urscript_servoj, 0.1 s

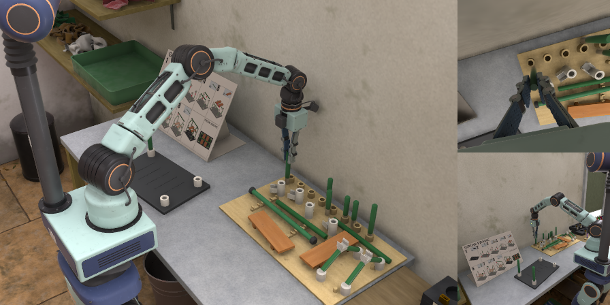R joints -14 54 -22 67 19 63 -8, 659 24 976, 0 -1 -100, 0 -100 1, 15. Torso joints 425. Base. Camera -367 -1116 2012, 47 68 -56, 82 -57 -1
servoj([-0.2423, 0.9406, -0.3775, 1.1611, 0.3354, 1.0950, -0.1472])
rq_move(227)
set_torso([0.425])
set_base([0.000, 0.000, 0.0000])

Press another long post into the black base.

servoj([-0.2575, 0.8840, -0.3847, 1.1935, 0.3224, 1.1184, -0.1404])
rq_move(255)
